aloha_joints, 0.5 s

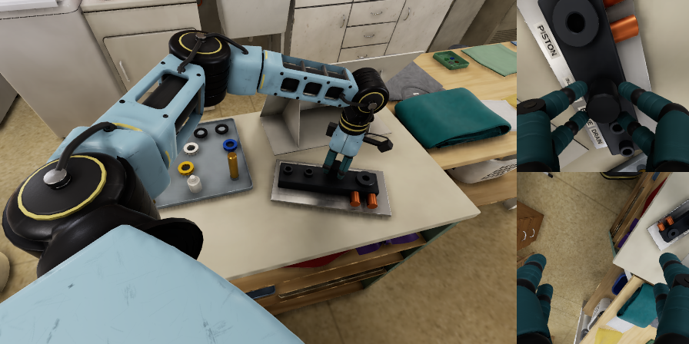R joints 138 7 -138 35 -33 110 108, 541 -179 488, 0 0 -100, 0 100 0, 112, tips 19 -66 131, 19 66 131, -19 66 131, -19 -66 131. L joints 89 40 -101 84 -90 78 -120, 535 210 97, 0 0 -100, -96 -29 0, 31, tips 18 23 131, 19 -24 131, -19 -24 131, -19 23 131. Torso joints 784. Base. Head 46 52. Camera 107 55 597, 42 44 -79, 72 -69 0
[1.550, 0.706, -1.765, 1.462, -1.565, 1.362, -2.087, 0.27, 0.018, 0.023, 0.131, 0.019, -0.024, 0.131, -0.019, -0.024, 0.131, -0.019, 0.023, 0.131, 2.409, 0.118, -2.409, 0.615, -0.579, 1.928, 1.882, 1.00, 0.019, -0.066, 0.131, 0.019, 0.066, 0.131, -0.019, 0.066, 0.131, -0.019, -0.066, 0.131, 0.784, 0.000, 0.000, 0.000, 0.806, 0.907]

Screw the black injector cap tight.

[1.554, 0.705, -1.775, 1.463, -1.566, 1.355, -0.774, 0.27, 0.018, 0.023, 0.131, 0.019, -0.024, 0.131, -0.019, -0.024, 0.131, -0.019, 0.023, 0.131, 2.415, 0.122, -2.417, 0.631, -0.572, 1.917, 1.884, 1.00, 0.019, -0.066, 0.131, 0.019, 0.066, 0.131, -0.019, 0.066, 0.131, -0.019, -0.066, 0.131, 0.786, 0.000, 0.000, 0.000, 0.804, 0.907]
